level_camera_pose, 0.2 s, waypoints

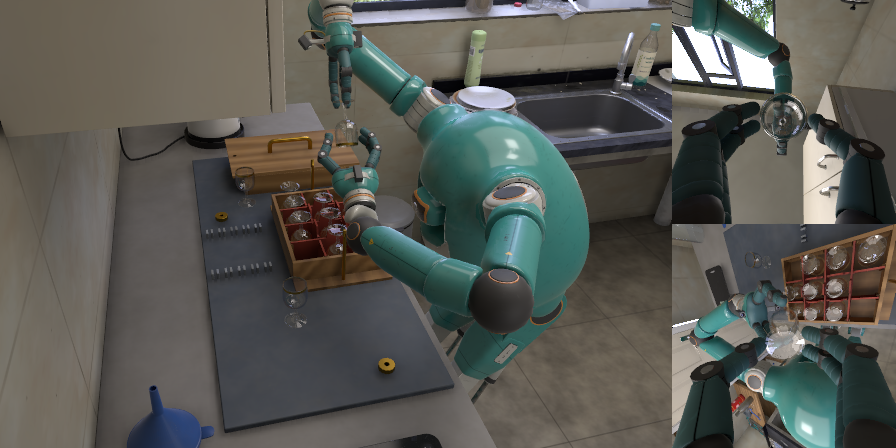R 26 479 1146, 9 85 -51, -14 52 84, 39, tips 0 -28 146, 12 27 146, -12 28 147. L 34 547 1099, -15 -39 91, -99 0 -16, 53, tips 0 36 146, 12 -34 146, -12 -35 147. Base. Camera 828, 1 57 82, 100 -2 0
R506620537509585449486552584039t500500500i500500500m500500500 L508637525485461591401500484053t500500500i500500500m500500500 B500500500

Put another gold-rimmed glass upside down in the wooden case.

R506620537509585449486552584024t500504499i500498500m500496499 L509637524485461591401500484055t500502500i500498500m500499500
